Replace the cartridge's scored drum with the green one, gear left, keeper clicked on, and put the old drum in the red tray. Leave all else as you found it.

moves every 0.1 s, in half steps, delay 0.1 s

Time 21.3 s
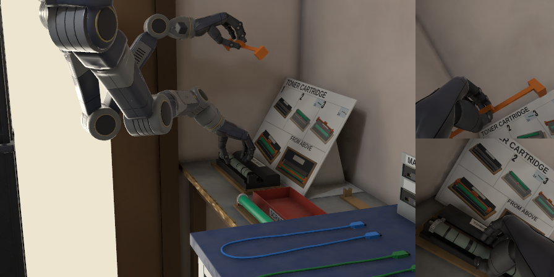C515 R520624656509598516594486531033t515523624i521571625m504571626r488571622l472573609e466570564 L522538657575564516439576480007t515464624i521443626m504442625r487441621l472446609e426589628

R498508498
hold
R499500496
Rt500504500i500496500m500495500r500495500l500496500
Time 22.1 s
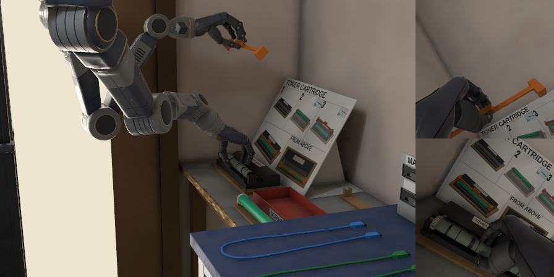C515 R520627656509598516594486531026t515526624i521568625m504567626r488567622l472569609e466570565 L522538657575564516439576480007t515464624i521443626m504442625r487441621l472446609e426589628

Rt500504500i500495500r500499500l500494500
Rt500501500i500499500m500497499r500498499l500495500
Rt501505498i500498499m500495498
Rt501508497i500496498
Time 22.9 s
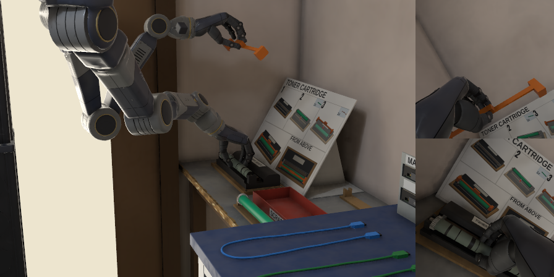C515 R520627656509598516594486531020t515530624i521564625m504564626r487564622l472561609e466570565 L522538657575564516439576480007t515464624i521443626m504442625r487441621l472446609e426589628

R496474497
R497456495503500496500
R499442492504500491500l501499500
R509440475505500483500t500503500i500499500m500498500
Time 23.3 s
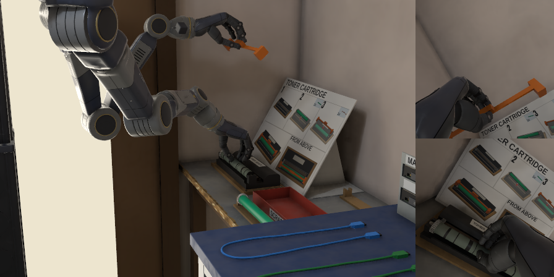C515 R520623656510598516594486531011t516535623i521560624m504561625r488563621l472560609e465571563 L522538657575564516439576480007t515464624i521443626m504442625r487441621l472446609e426589628

R498502498500500500500t499497502i500500501m500498501r500497500l500496500
Rt499499502i500499501m500496501r500496500l500494500
R497508508t499501501i500498501m500495500r500496500
Rt500504500i500496500m500494499r500496500
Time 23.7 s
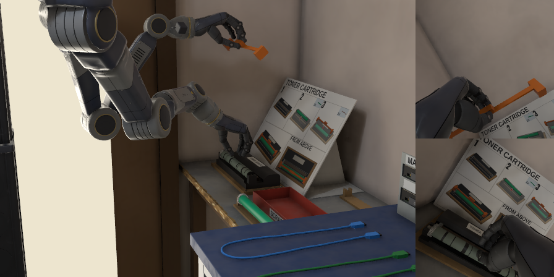C515 R520619656513598517593483531009t515535624i521560625m504558626r488560621l472556610e465572563 L522538657575564516439576480007t515464624i521443626m504442625r487441621l472446609e426589628

Rt500505500i500495500m500494500r500496500
Rt500501500i500498500m500501500r500501500l500503500
R499506496500500502500t500488500i500510500m500514500r500510500l500515500
R500516498499500504500t500484500i500516500m500516500r500510500l500518500
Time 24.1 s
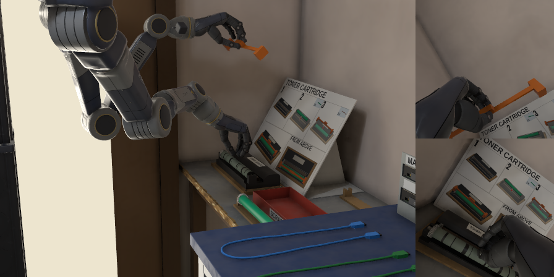C515 R520619656513598517593482531000t515539624i521555625m504552625r488556621l473554609e465572562 L522538657575564516439576480007t515464624i521443626m504442625r487441621l472446609e426589628

R500524498499502504500t500486500m500515500r500511500l500514500
R500530498499502504500i500507500r500507500l500508499
R498528498
R498520498l500502500
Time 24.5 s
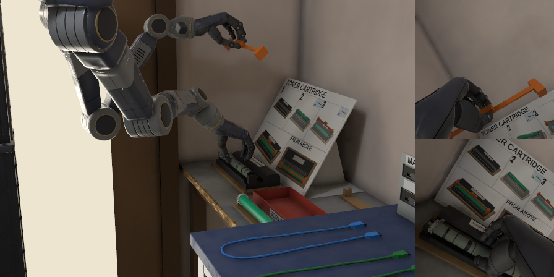C515 R520623656510598516594485531030t515524624i521570625m504568625r488568621l472571610e465571564 L522538657575564516439576480007t515464624i521443626m504442625r487441621l472446609e426589628

R499510496
hold
R498500498
Rt500502500i500498500m500499500r500499500l500498500
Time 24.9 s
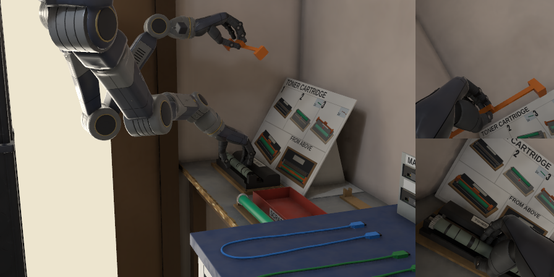C515 R520627656509598516594486531033t515523624i521571625m504571625r488571621l472573609e465571564 L522538657575564516439576480007t515464624i521443626m504442625r487441621l472446609e426589628

Rt500505500i500495500m500495500r500496500l500495500
Rt500505500i500495500
Rt500505500i500495500m500495500r500496500l500495500
Rt500504500i500494500m500495500r500496500l500494500
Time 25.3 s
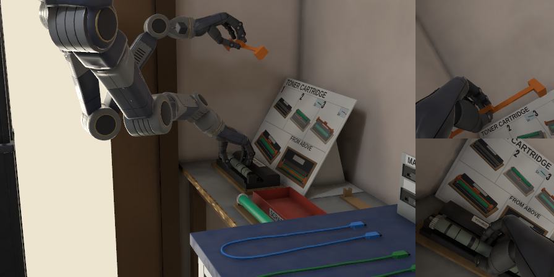C515 R520627656510598516594486531025t515527624i521567626m504567625r488568621l472569609e465570564 L522538657575564516439576480007t515464624i521443626m504442625r487441621l472446609e426589628

Rt500504500i500499500m500500499r500496500l500494500
Rt499500500i500498500m500499500r500494500l500494500
Rt500505498i500496498m500498499r500499500
Rt501509497i500493498m500496499r500499500
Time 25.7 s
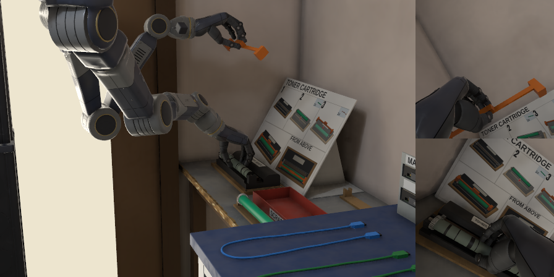C515 R520627656510598516594486531022t515529625i521565626m504566625r487565622l472562609e465570564 L522538657575564516439576480007t515464624i521443626m504442625r487441621l472446609e426589628

Rt501510497r500498499
hold
hold
R499490496
R499478496
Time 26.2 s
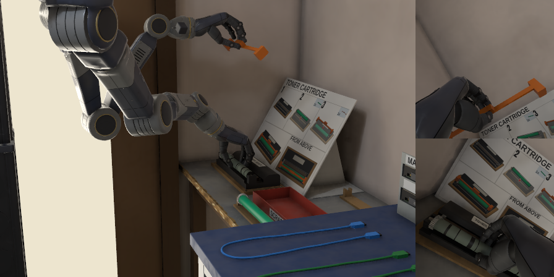C515 R520627656510598516594486531020t515530624i521565626m504565625r487565622l472561610e465570564 L522538657575564516439576480007t515464624i521443626m504442625r487441621l472446609e426589628

R498460498500500498500
R499444496503500494500
R504440480504500487500
R512446457506500479500
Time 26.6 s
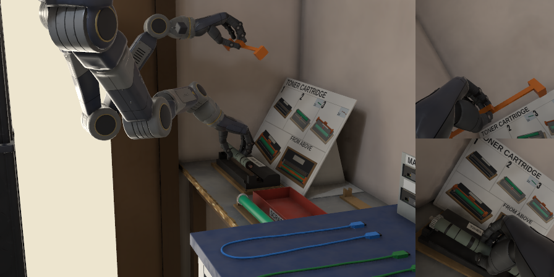C515 R520618655513598518593482531020t516530624i521564626m504565625r487564622l472561609e465572563 L522538657575564516439576480007t515464624i521443626m504442625r487441621l472446609e426589628

R522462435509500471500
R528478416512500468500
R532488404512500466500
R534492403513500464500
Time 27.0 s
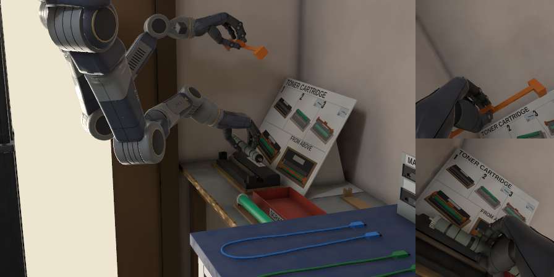C515 R525611643531592523588463529020t516530624i521564626m504564625r487564622l472561609e462582548 L522538657575564516439576480007t515464624i521443626m504442625r487441621l472446609e426589628

R534496401513502464500
R535502399511500463500
R535510399507500475500
R537516399503500492500
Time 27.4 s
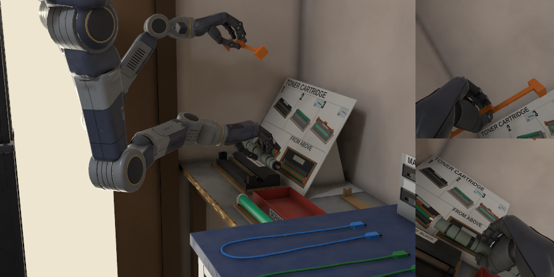C515 R535609619556577531574437524020t516530624i521564626m504564625r487564622l472561609e453590527 L522538657575564516439576480007t515464624i521443626m504442625r487441621l472446609e426589628

R541520400498500510500
R542524402492500521500
R542524406491500525500
R542528406491500527500
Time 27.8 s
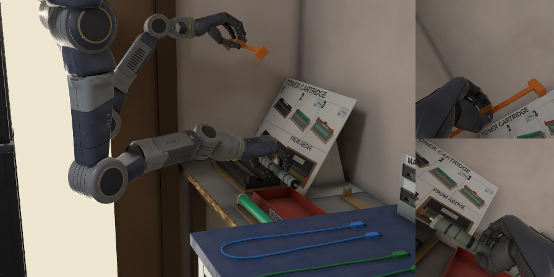C515 R544615597548583529579445526020t516530624i521564626m504564625r487564622l472561609e445592518 L522538657575564516439576480007t515464624i521443626m504442625r487441621l472446609e426589628

R539530409491500525500
R535526419492498523500t499509498
R526522436492498519500
R516514458496500511500
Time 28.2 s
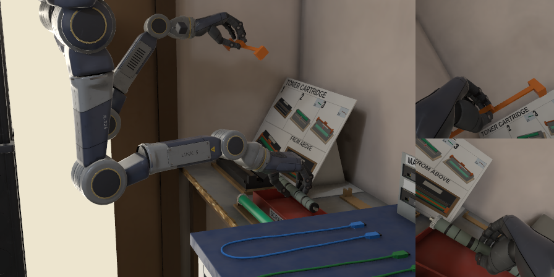C515 R552621578532592524588462529020t516530624i521564625m504564625r487564622l472561609e445592518 L522538657575564516439576480007t515464624i521443626m504442625r487441621l472446609e426589628

R508508477499500506500
hold
hold
hold
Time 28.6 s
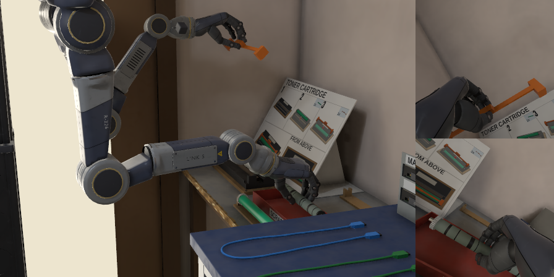C515 R554623573528593523589466529020t515530624i521564625m504564625r487564622l472561609e447592518 L522538657575564516439576480007t515464624i521443626m504442625r487441621l472446609e426589628

hold
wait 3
R498506500497500506500
R498512502494500511500
R502520502493500517500
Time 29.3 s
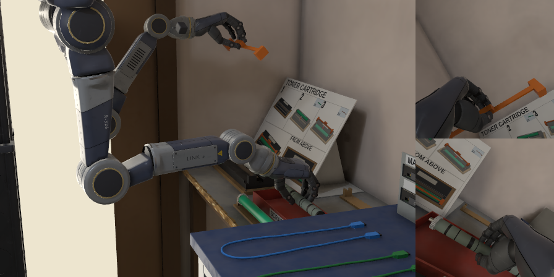C515 R554624573526594522590468530020t515530624i521564625m504564625r487564622l472561609e447592519 L522538657575564516439576480007t515464624i521443626m504442625r487441621l472446609e426589628

R502526502492500523500
R500528502495500517500
R498526500
R498524500500500502500
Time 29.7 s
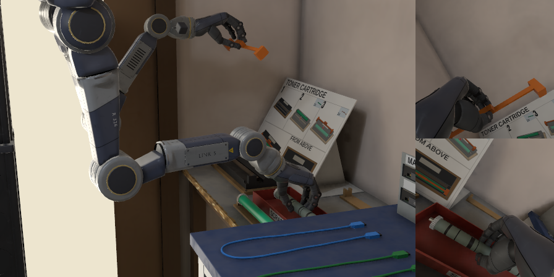C515 R554629574514597517593481531020t515530624i521564625m504564625r487564622l472561609e453591521 L522538657575564516439576480007t515464624i521443626m504442625r487441621l472446609e426589628

R498520498t500507498i499496499m500499500
R498512500t500502500i500499500r500499500
Rt500499500i500501500m500501500r500501500l500501500
Rt500498500i500502500m500502500r500502500l500503500
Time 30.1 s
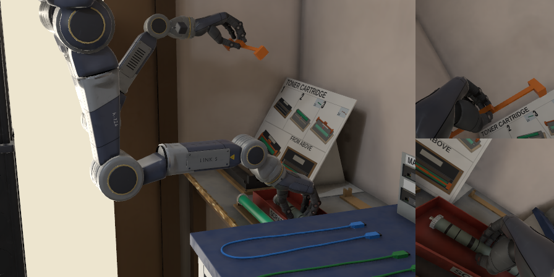C515 R554634574512598517593483531020t515530624i521564626m504565625r487564622l472561609e453591521 L522538657575564516439576480007t515464624i521443626m504442625r487441621l472446609e426589628

Rt500497500i500503500m500504500r500504500l500504500
R498500498t500496500i500504500m500505500r500505500l500505500
Rt500495500i500505500r500505500l500510500
Ri500503500l500509500
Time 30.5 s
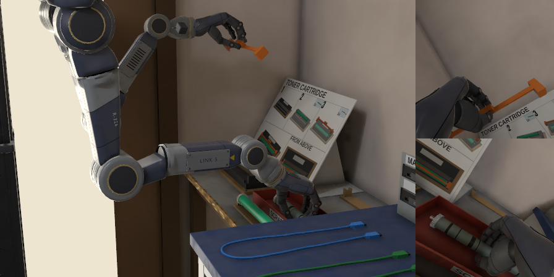C515 R554634574512598517593483531027t515527624i521568626m504569625r487568622l472565609e453591521 L522538657575564516439576480007t515464624i521443626m504442625r487441621l472446609e426589628

Rt500497500
Rt500497500 Lt502482494i499514495m500505498r501501500
hold
hold
hold
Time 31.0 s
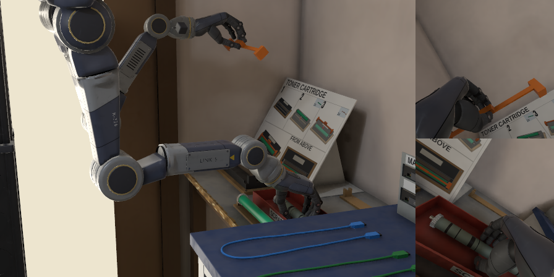C515 R554634574512598517593483531033t515523624i521571626m504571625r487571622l472573609e453591521 L522538657575564516439576480007t515464624i521443626m504442625r487441622l472446609e426589628

R498486500501500496500
R496470499501500492500
R491448496504500487500t500501500
R479434494508500481500i500501500m500501500r500501500
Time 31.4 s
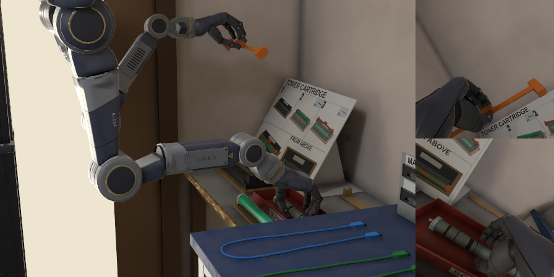C515 R554631574515597517593480531035t515521624i521571626m504571625r487571622l472573609e452591520 L522538657575564516439576480007t515465624i521443626m504442625r488441622l472446609e426589628

R450448485508500477500
R421474477508500477500l500501500
R409498475508500481500
R416510479507500485500
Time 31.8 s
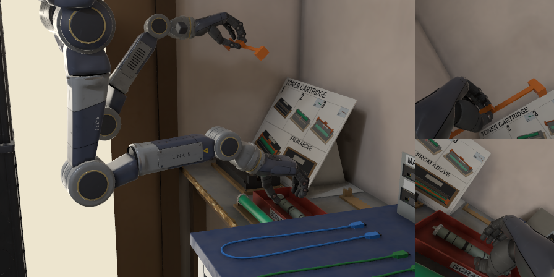C515 R544621571530593523589464529034t515522624i521572626m504572625r487572622l472574609e437592515 L522538657575564516439576480007t515465624i521443626m504442625r488441622l472446609e426589628

R440512485504500489500
R463508491501500492500
R482504497
hold
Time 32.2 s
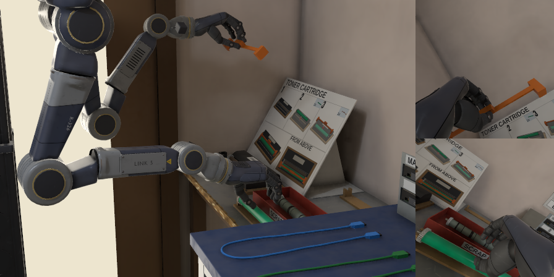C515 R530622568539588526585455528035t515522624i521572626m504572625r487572622l472574609e420588509 L522538657575564516439576480007t515465624i521443626m504442625r488441622l472446609e426589628

hold
R498500498
hold
R498500500
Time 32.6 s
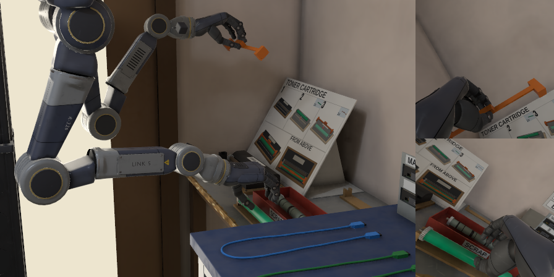C515 R530623568539588526585455528035t515522624i521572626m504572625r487572622l472574609e420588509 L522538657575564516439576480007t515465624i521443626m504442625r488441622l472446609e426589628

R498502500
R498510500
R498520502500502500500
R498530502
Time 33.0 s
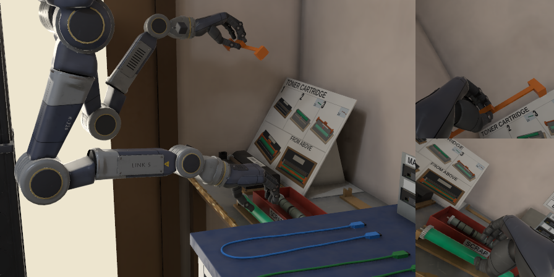C515 R530624568539588526585455528035t515522624i521572626m504572625r487572622l472574609e420588509 L522538657575564516439576480007t515465624i521443626m504442625r488441622l472446609e426589628

R500534500
R498530500
R498522500
R498512500
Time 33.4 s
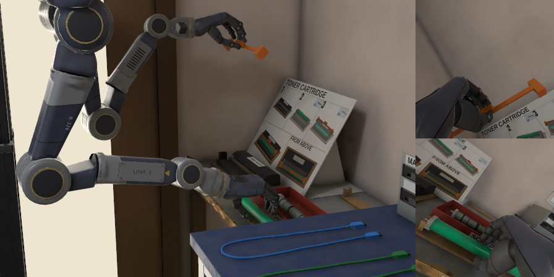C515 R530631568539589525585455527035t515522624i521572626m504572625r487572622l472574609e420588510 L522538657575564516439576480007t515465624i521443626m504442625r488441622l472446609e426589628

hold
hold
Rt500504500i500495500m500495500r500496500l500496500
Rt500505500i500494500r500495500l500495500
Ri500494500m500495500r500495500
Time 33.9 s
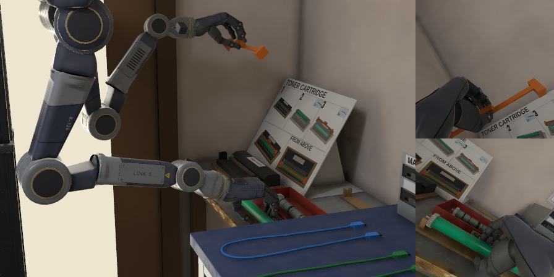C515 R530632568539589525585455527030t515524624i521569626m504569626r487570622l472572610e420588510 L522538657575564516439576480007t515465624i521443626m504442625r488441622l472446609e426589628

Rt500504500i500493500m500494500r500495500l500495500
Rt500503500i500498500m500494500r500495500l500495500
Rt500504500m500499499r500495500l500494500
Rt500499500i500497499m500498499r500499500l500493500
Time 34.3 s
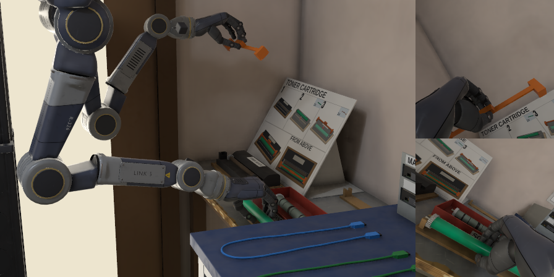C515 R530632568539588525585455527022t515528624i521565626m504564626r487565622l472566610e420588510 L522538657575564516439576480007t515465624i521443626m504442625r488441622l472446609e426589628

Rt500504499i500494499m501497499r501498499l500493500
Rt500508498i499491498m501495499r501497499
Rt501510498l500498499 Lt502482493m500504498r500500501
Rr500498499l501498499
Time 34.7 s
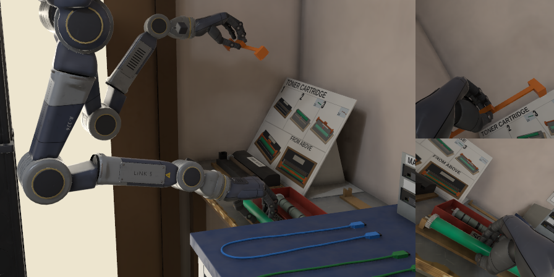C515 R530632568539588525585454527020t515529624i521563626m504564626r488564622l472560610e420588510 L522538657575564516439576480007t515465624i521443626m504442625r488441622l472446609e426589628

hold
Ri500492498l500499500 Lr500504498
Rl499500500
hold
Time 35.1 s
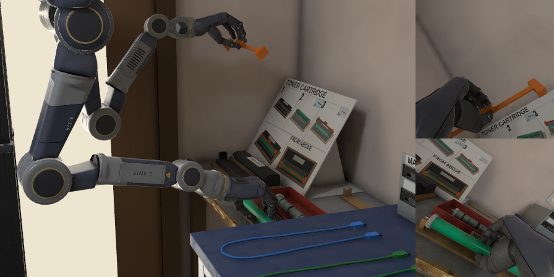C515 R530632568539588525585454527020t515529624i521563626m504564626r487564622l472559609e420588510 L522538657575564516439576480007t515464624i521443626m504442625r488442622l472446609e426589628

Li499514494r500501500
hold
Re506500487
Re512500480
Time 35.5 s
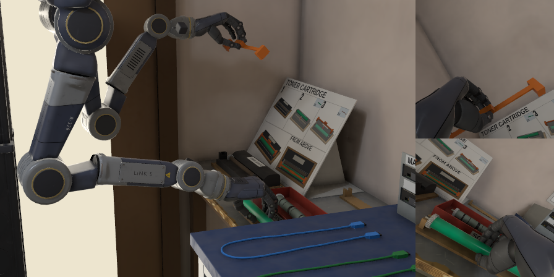C515 R530632568539588525585454527020t515529624i521563626m504564626r487564622l472560609e420588510 L522538657575564516439576480007t515464624i521443626m504442625r488442622l472446609e426589628

Rm500495498r500499500l501499500e511502482
R496502497e509502483
Re511500484
Re511500484
